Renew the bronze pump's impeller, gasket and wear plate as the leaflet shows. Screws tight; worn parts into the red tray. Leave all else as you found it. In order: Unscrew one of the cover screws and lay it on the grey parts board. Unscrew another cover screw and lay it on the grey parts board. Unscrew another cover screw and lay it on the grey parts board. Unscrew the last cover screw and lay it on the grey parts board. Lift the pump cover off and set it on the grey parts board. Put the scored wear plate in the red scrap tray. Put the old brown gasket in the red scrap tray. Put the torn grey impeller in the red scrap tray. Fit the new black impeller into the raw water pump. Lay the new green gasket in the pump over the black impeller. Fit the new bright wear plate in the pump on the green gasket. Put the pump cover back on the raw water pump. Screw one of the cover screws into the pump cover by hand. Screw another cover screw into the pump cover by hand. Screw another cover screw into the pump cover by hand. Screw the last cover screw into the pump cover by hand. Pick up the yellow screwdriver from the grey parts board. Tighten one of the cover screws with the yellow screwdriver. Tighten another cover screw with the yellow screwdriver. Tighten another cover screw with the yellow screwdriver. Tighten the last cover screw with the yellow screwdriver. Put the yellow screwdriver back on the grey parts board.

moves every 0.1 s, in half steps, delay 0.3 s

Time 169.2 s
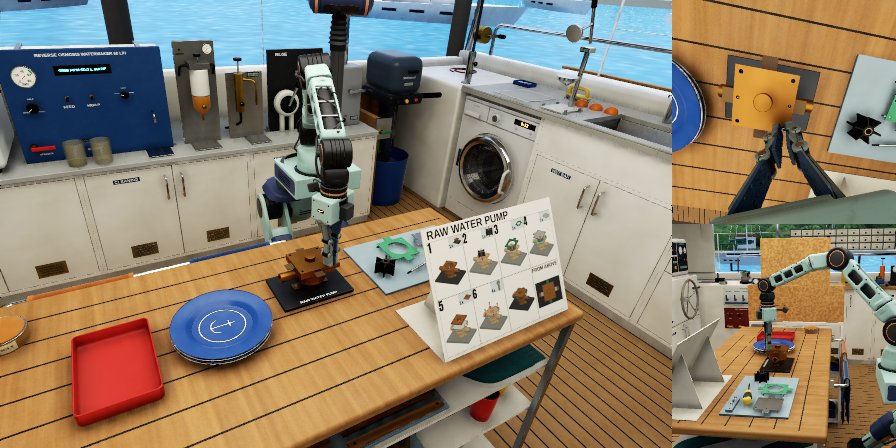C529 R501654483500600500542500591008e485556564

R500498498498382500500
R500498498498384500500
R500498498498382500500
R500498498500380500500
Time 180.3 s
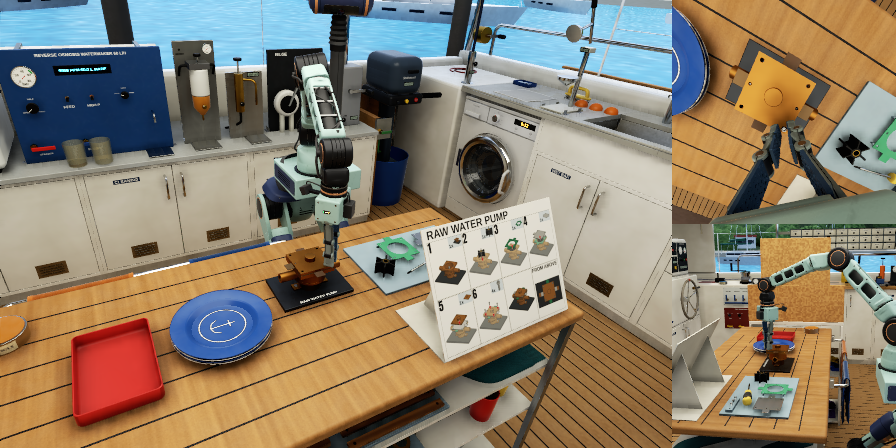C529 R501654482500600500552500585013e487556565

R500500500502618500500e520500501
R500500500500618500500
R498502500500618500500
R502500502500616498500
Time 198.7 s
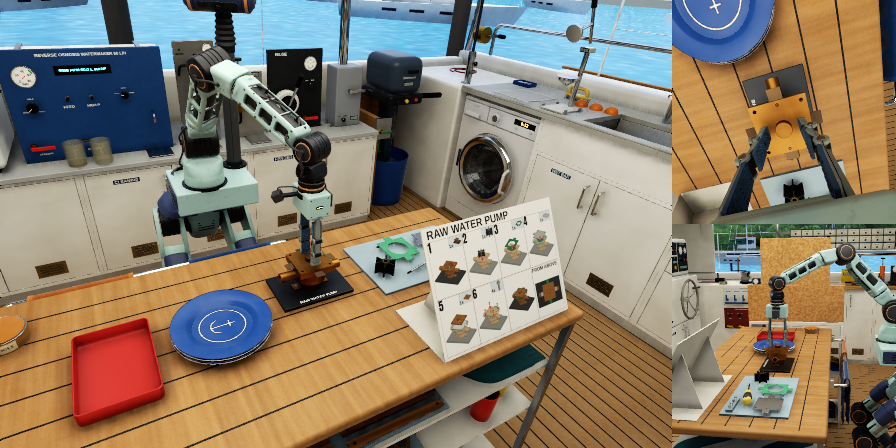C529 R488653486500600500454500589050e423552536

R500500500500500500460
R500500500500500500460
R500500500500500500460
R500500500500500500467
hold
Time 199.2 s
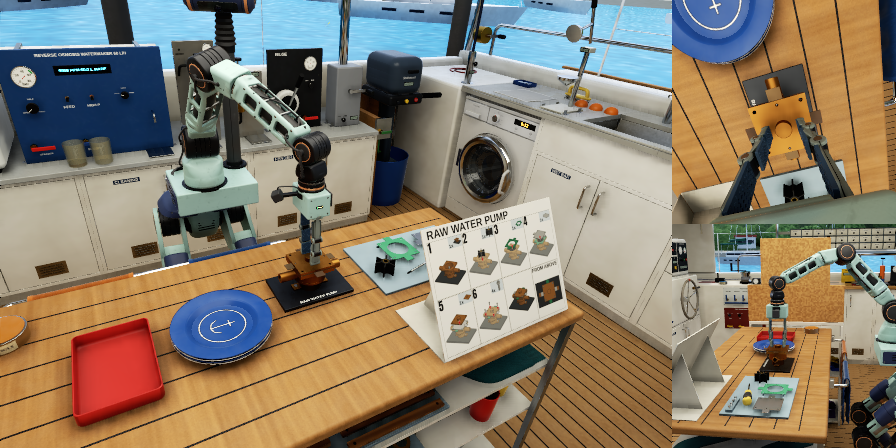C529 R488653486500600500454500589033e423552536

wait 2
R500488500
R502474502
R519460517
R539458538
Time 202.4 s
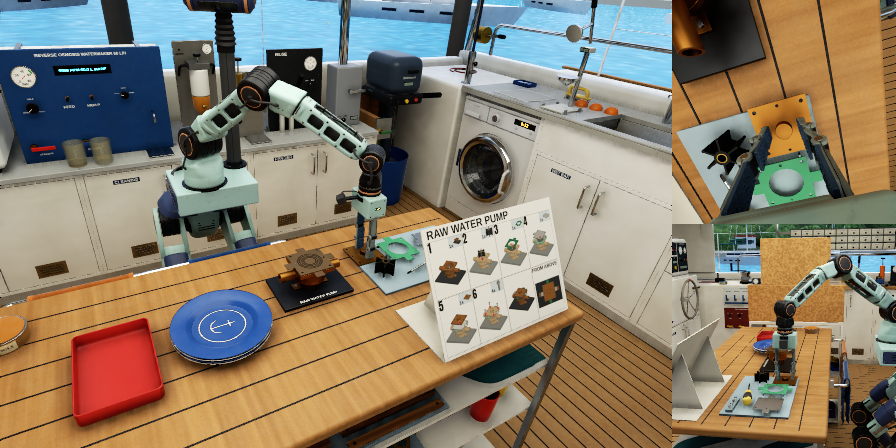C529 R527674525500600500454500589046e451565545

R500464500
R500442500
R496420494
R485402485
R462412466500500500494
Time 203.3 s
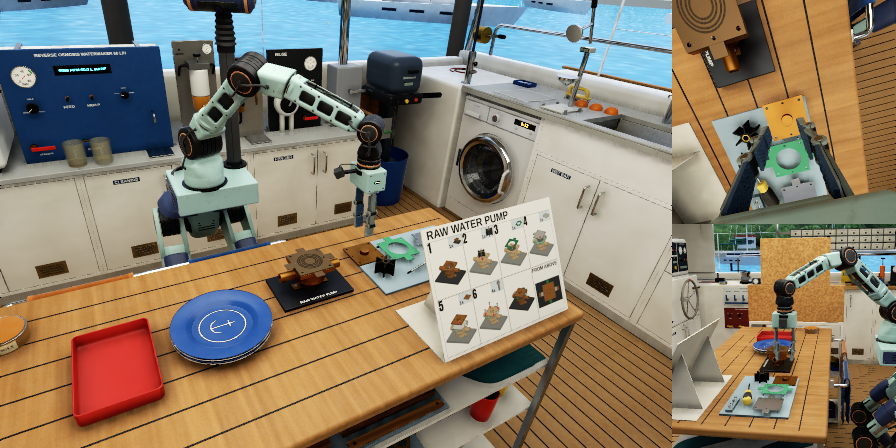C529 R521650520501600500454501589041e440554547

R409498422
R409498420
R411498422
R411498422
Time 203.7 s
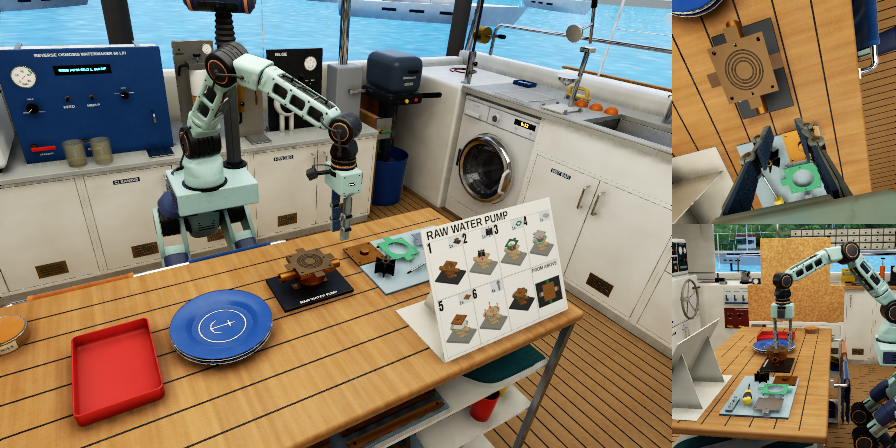C529 R502648503500600500454500589040e427550542

R413498423
R428508437
R455526461
R481528483
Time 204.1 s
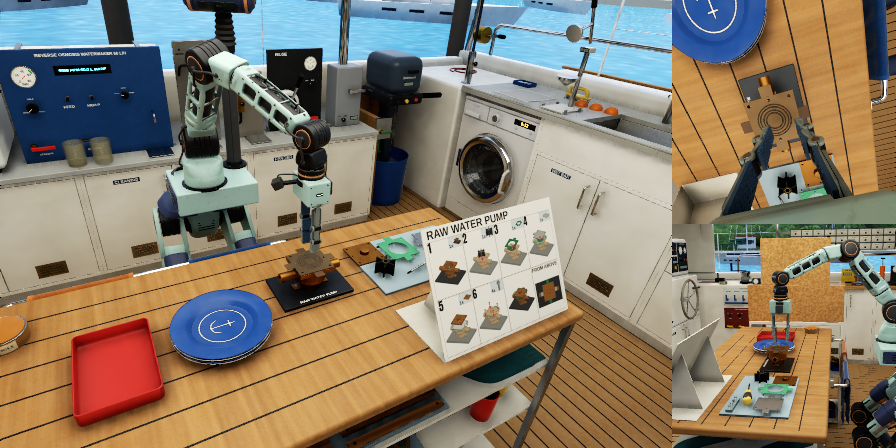C529 R483647487500600500454500589040e417548539

R492516495
hold
hold
R502500500
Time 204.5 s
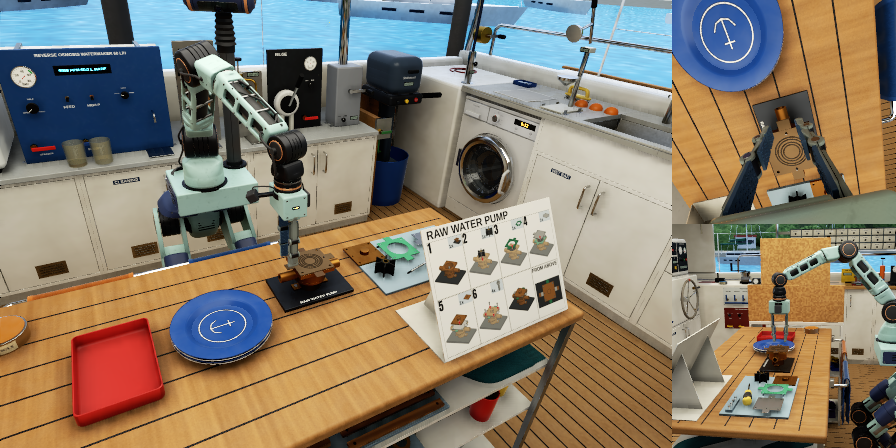C529 R474652479500600500454500589040e415550536

hold
hold
R502500500
hold
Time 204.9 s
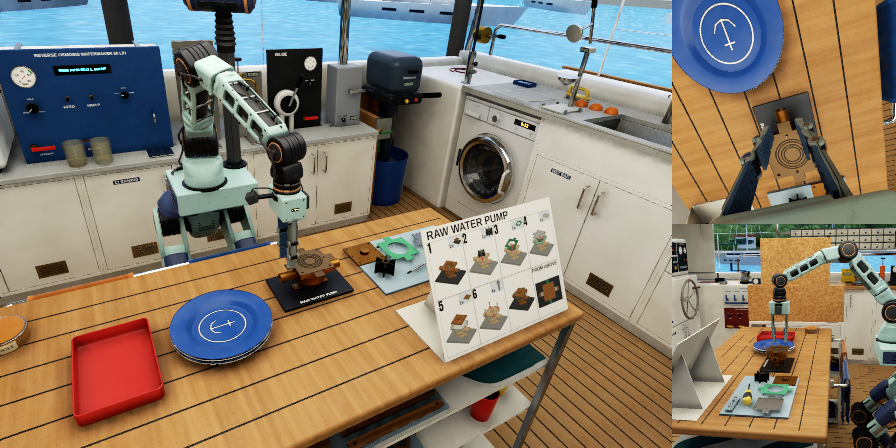C529 R474652479500600500454500589040e415550536

hold
hold
R500510500
R500518500
R498522500
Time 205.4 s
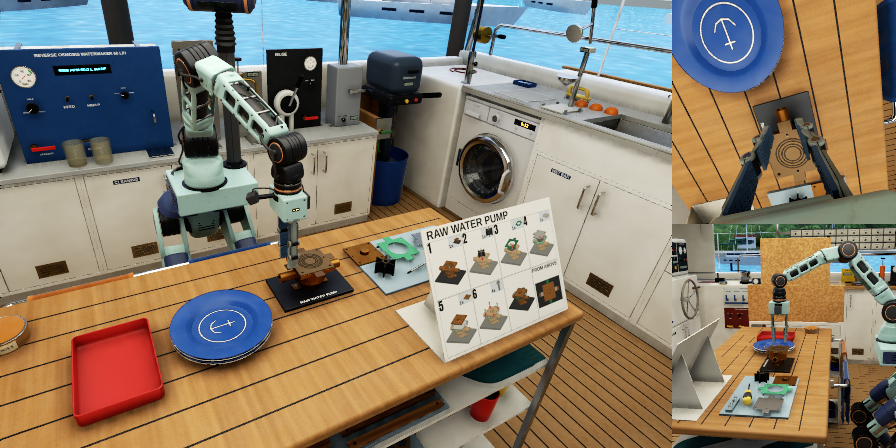C529 R474652479500600500454500589040e416550536

R498518498
R500510498
R500504500
hold
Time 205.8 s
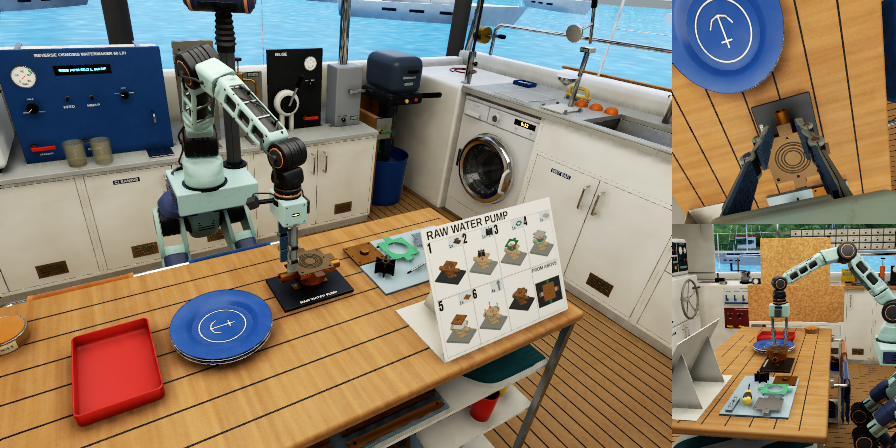C529 R474656479500600500454500589040e416551535

R500500500500500500460
hold
hold
hold
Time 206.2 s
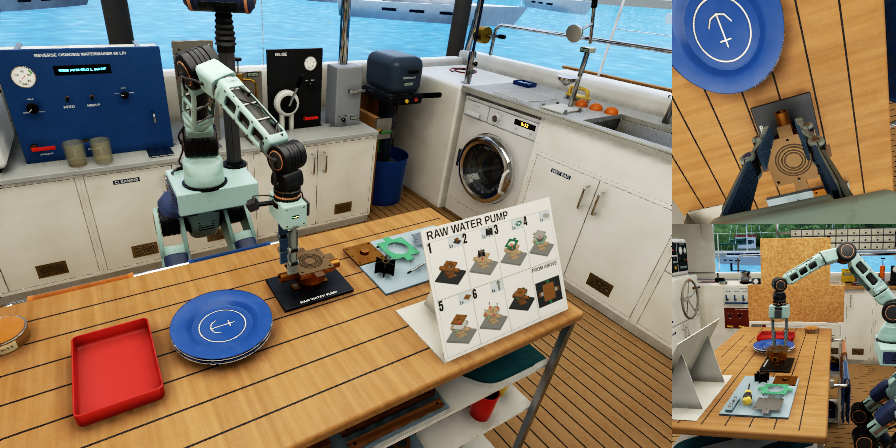C529 R474656479500600500454500589039e416551535

hold
hold
hold
hold
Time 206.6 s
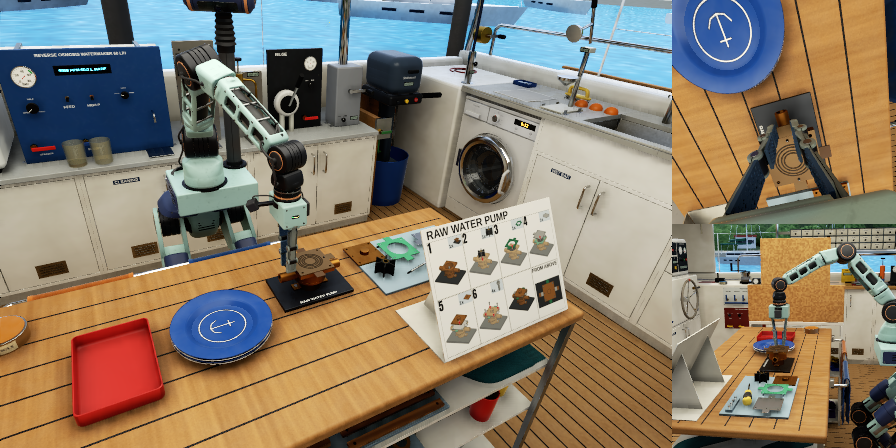C529 R474656479500600500454500589023e416551534

R500492500
R500486500
R500486500
hold
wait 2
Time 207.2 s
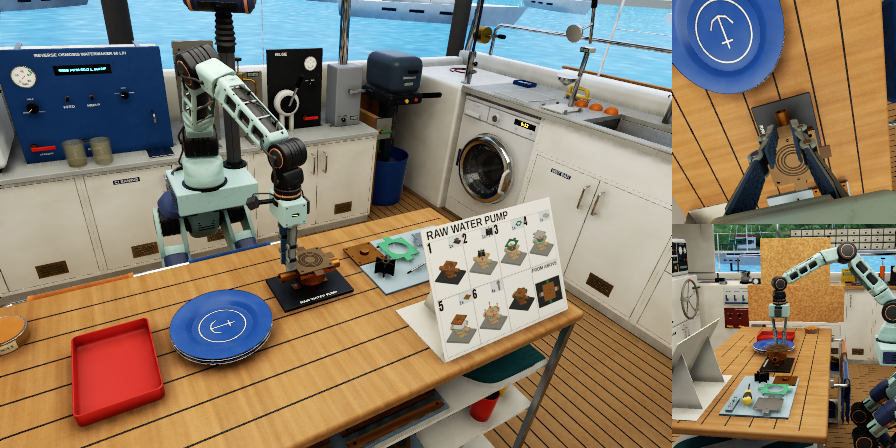C529 R474655479499600500454500589023e416551535

hold
hold
hold
hold
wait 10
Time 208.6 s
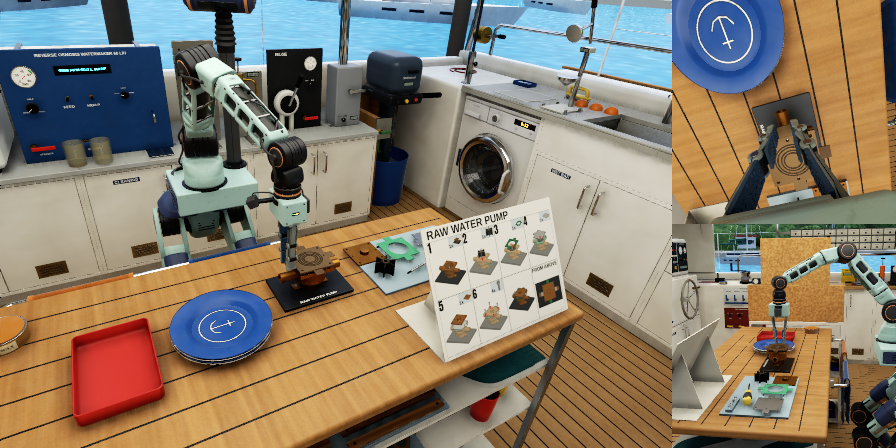C529 R474654479499600500454500589023e416551535

hold
R500490500
R500484500
R500488500
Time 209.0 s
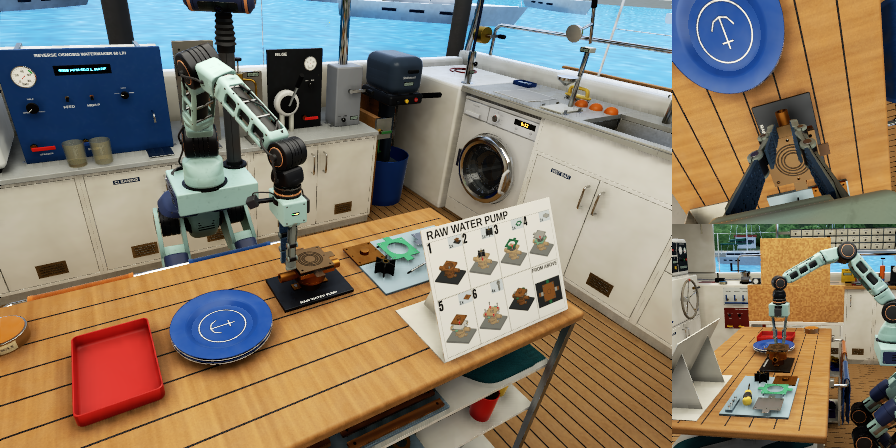C529 R474654479499600500454500589023e416551535

R500496500
hold
hold
R500482500
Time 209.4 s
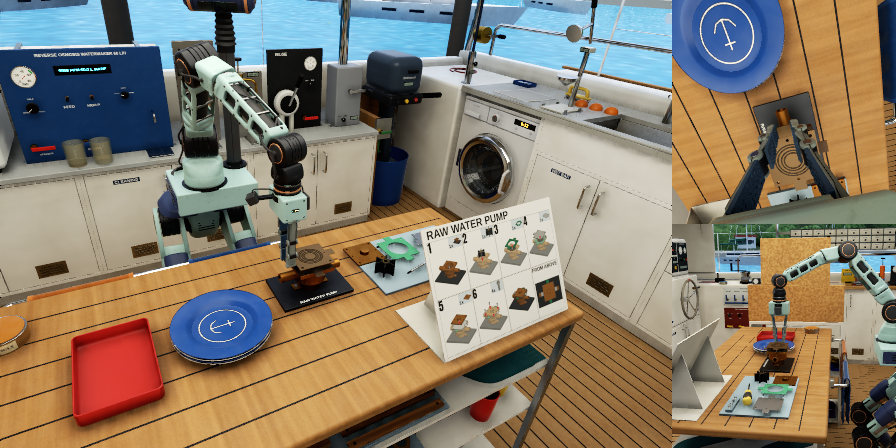C529 R474652479499600500454500589023e416550536

R494468498500502498500
R465468484500514498500
R432484466502528500500
R407498452502540500500
R394508445500548500500
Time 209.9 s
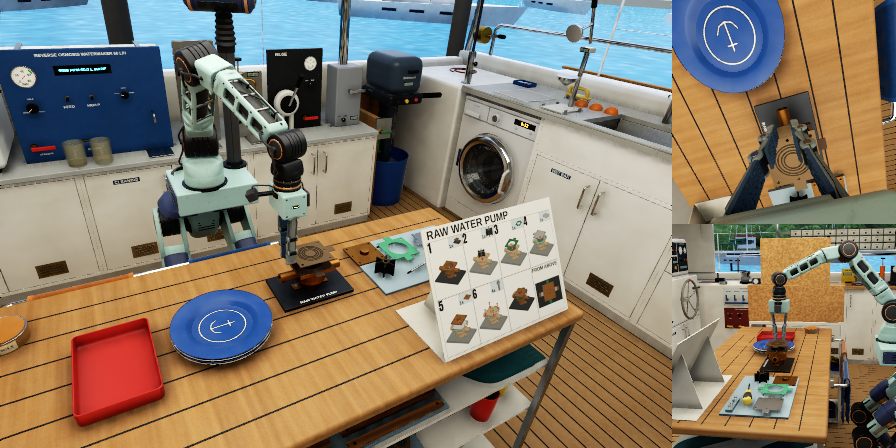C529 R473648478500600499456501590023e414548537

R388512443500550500500
R386512441500552500500
R388512439500552500500
R390512439500552500500
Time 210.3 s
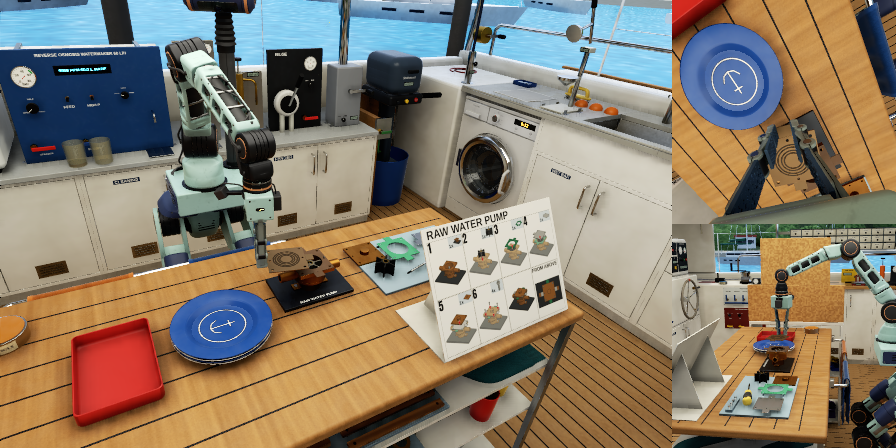C529 R452648468500600500486500599023e406547536

R390514437500554500500
R392512435498556500500
R391512433498558500500
R395514433500556500500
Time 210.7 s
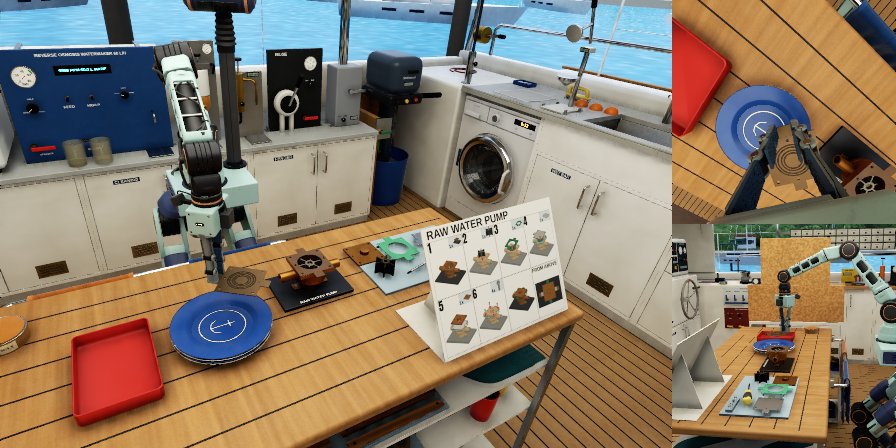C529 R428651455500600501526499597023e400551531

R395514427500558500500
R399514426498558500500
R407514430498552500500
R422520439498544500500
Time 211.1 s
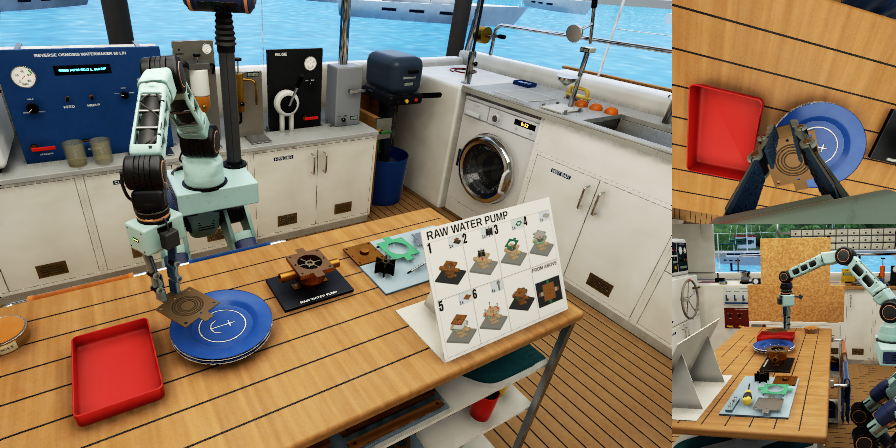C529 R405654440500600501564499577023e394560521

R449532459498530500500
R477540479498516502500
R491526493
R500508498498500500500
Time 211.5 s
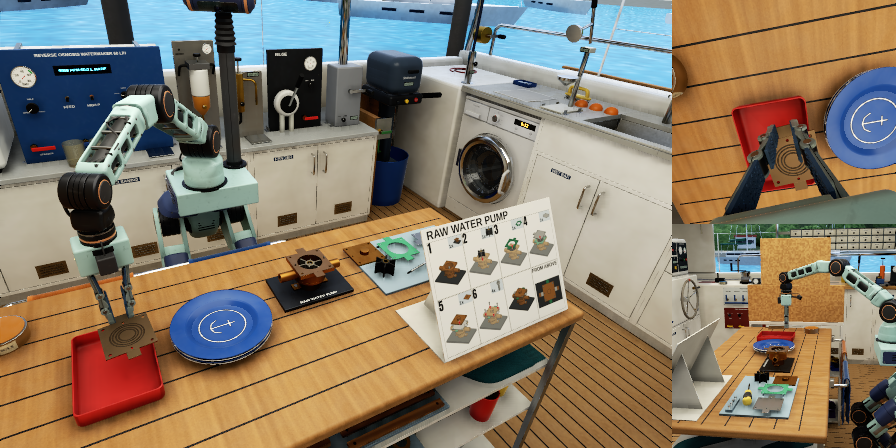C529 R386658426500600501587499549023e389575512

R500498500
hold
R500502500
R502518498
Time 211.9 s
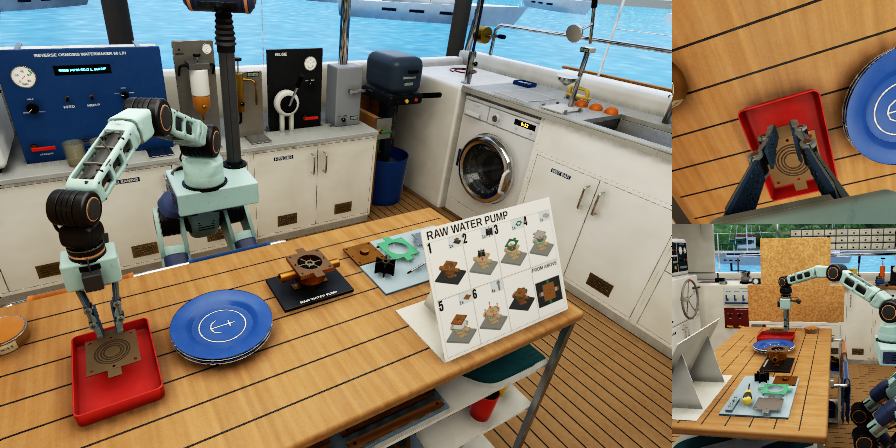C529 R385663425500600500589500545023e389576511

R502536494498498500500
R502548496
R502548498
R500538500
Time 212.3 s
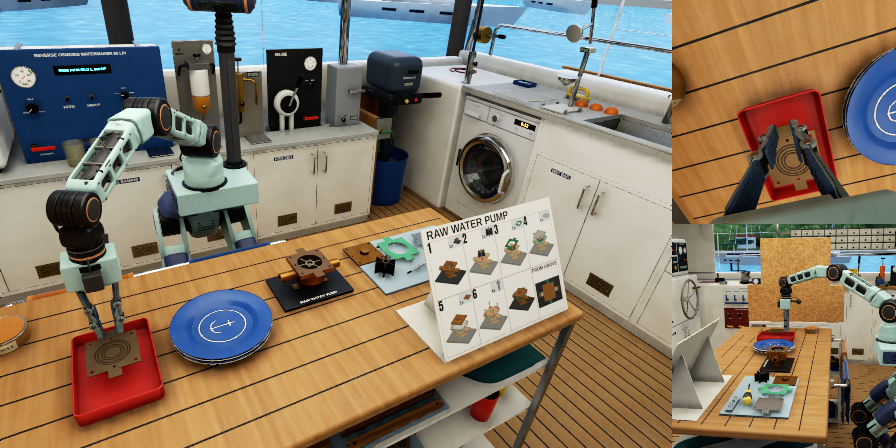C529 R385666424500600500589500546023e389578510

R500524500
R500508500
R500502500
hold
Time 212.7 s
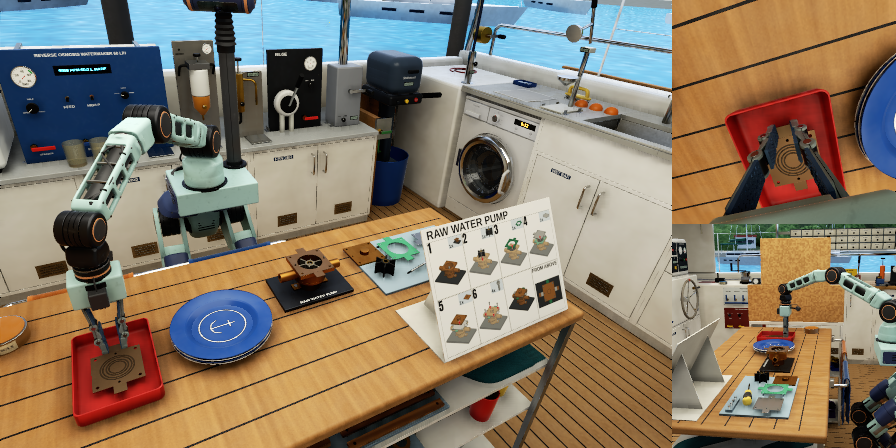C529 R385675424500600500589500546023e389581508

hold
hold
R500500500500500500514
hold
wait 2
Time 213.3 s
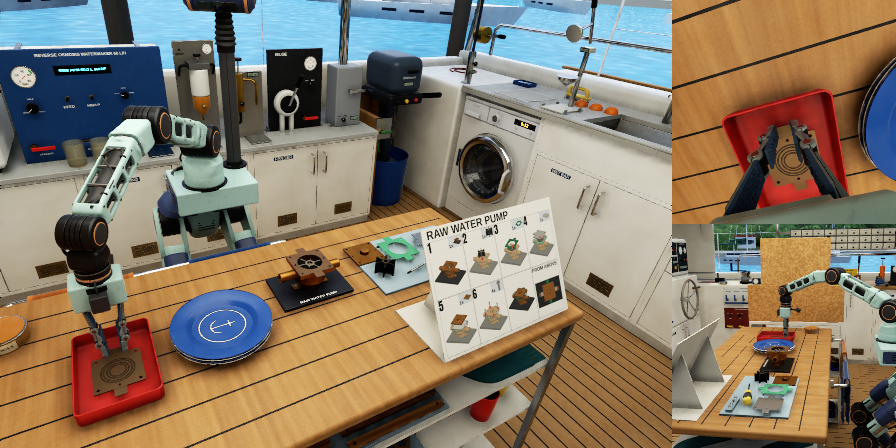C529 R385676424500600500589500546024e389581508

R500498500
R500488500
R500474500
R500452500
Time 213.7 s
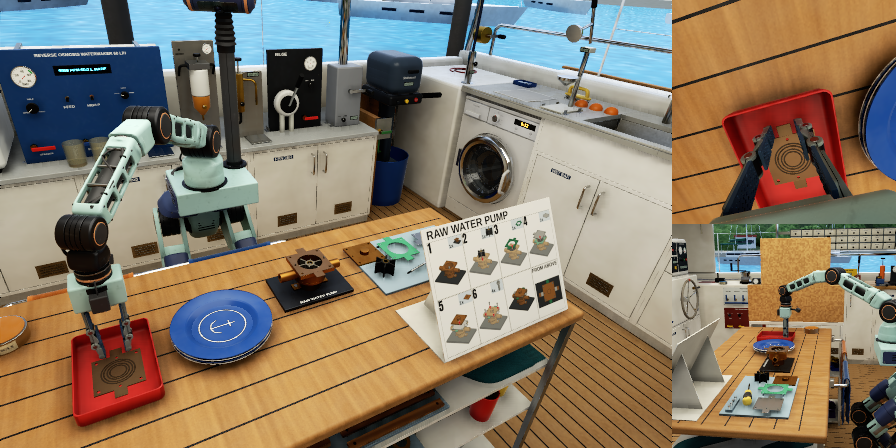C529 R385676424500600500589500546038e389581508

R502432502
R509408507
R521400519502500500503
R551422541
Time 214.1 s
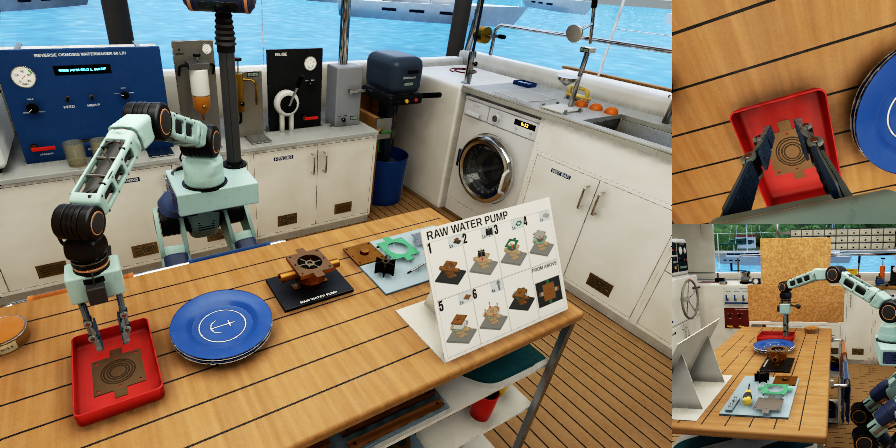C529 R385666424500600499589501546038e389577510

R578456561
R591482570
R593494574
R593498574
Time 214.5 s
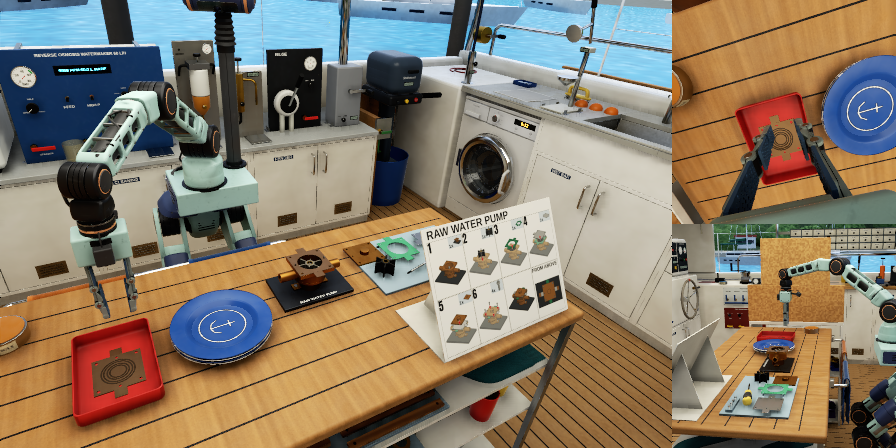C529 R395650432500600500589500546038e394564518

R597498576e527454550
R595498576
R593498574
R595498574
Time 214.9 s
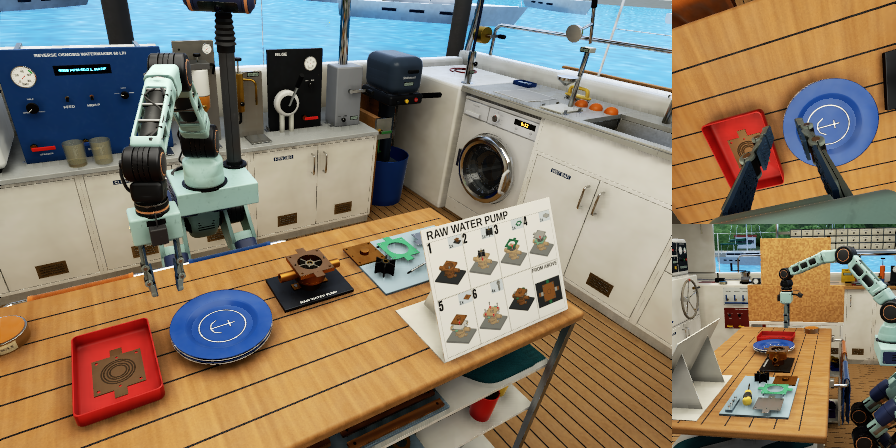C529 R416649448499600499589501546041e401551531

R595498574
R593498574
R595498576
R595498576
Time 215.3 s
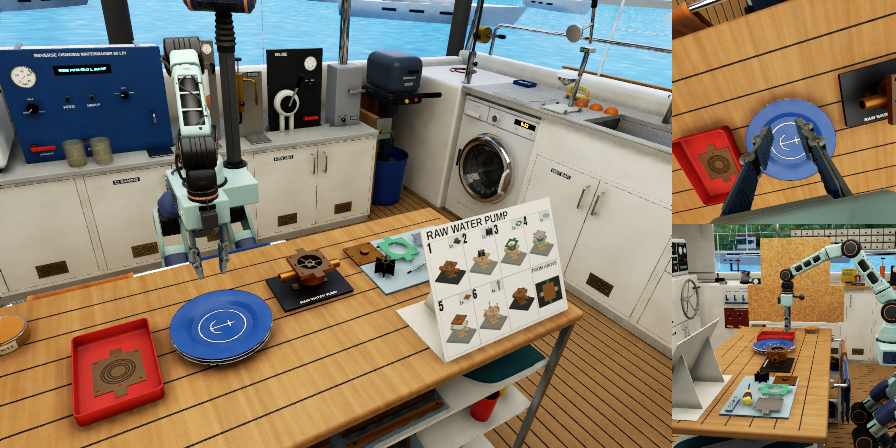C529 R436649464499600500589501546041e408545540

R593498574
R593498574
R595500576
R593500574
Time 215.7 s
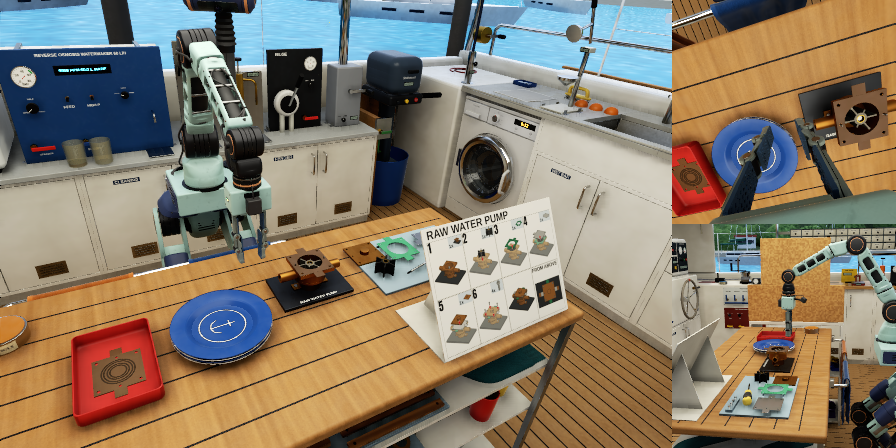C529 R456648480499600500589501546041e414541548

R587502569
R561516548
R534530526
R513524511
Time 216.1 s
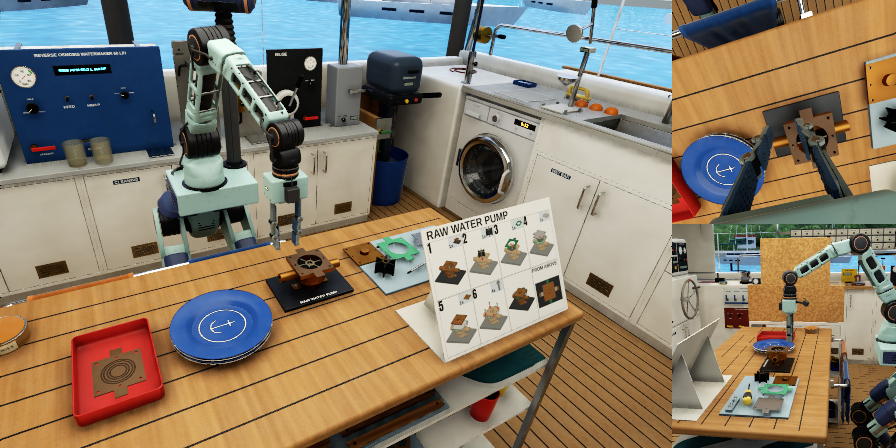C529 R476648496499600500589501546041e421541553

R504508504500500498500
hold
hold
hold
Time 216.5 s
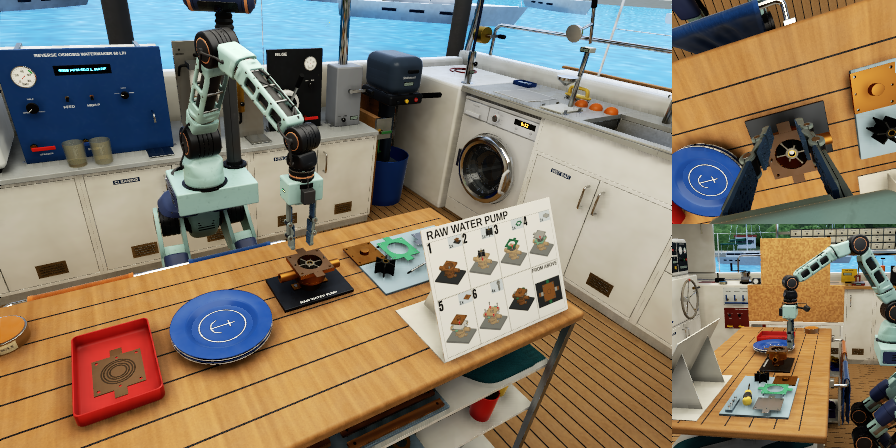C529 R481652500500600500589501546041e423542553

hold
R498500498
hold
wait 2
R500510500
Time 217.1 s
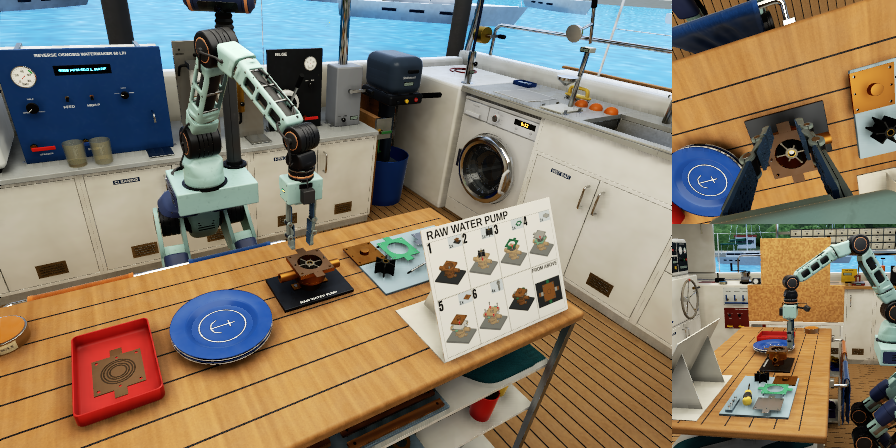C529 R481652500500600500589500546041e423542553

R498518500
R498522500
R500520500
R500512500
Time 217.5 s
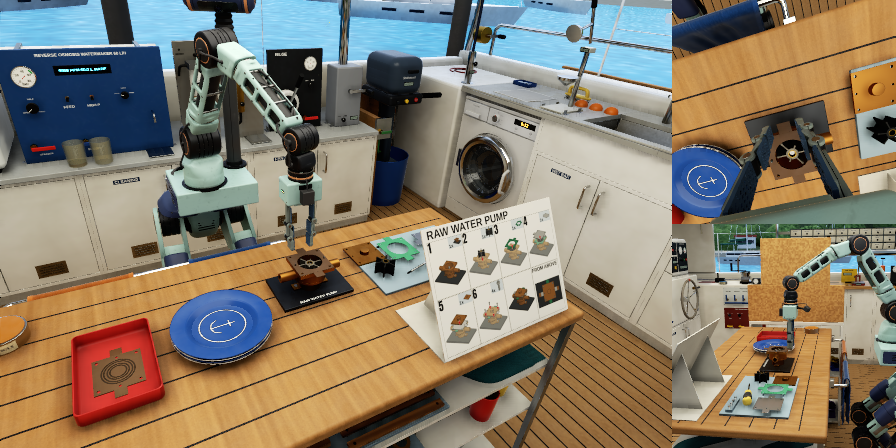C529 R480654500500600500589500546041e424542552

hold
hold
R500500500500500500460
hold
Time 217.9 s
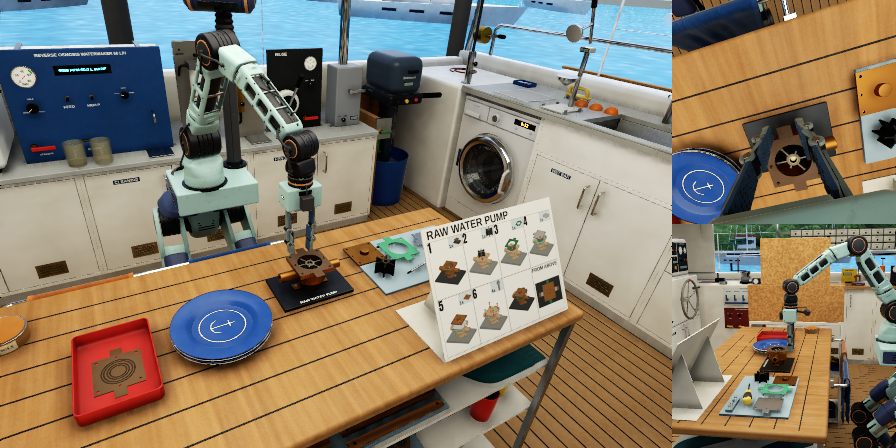C529 R480657500500600500589500546041e424543551

hold
hold
hold
hold
hold
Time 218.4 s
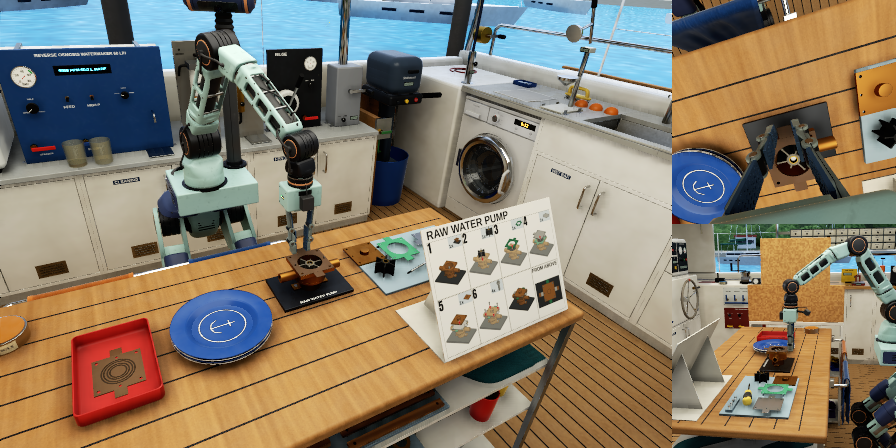C529 R480657500500600500589500546023e424543551

hold
R500488500
R500476498
R498462498
R490458493
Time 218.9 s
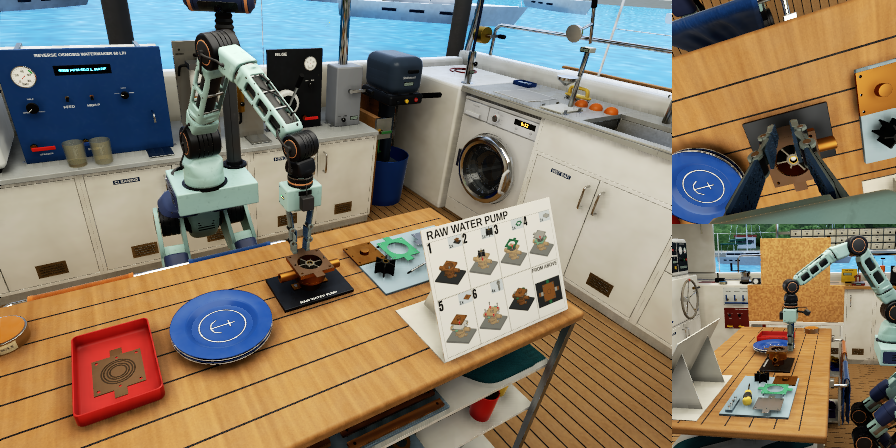C529 R480656500500600500589500546023e424543552

R460468469
R428486443
R409496428
R405500426
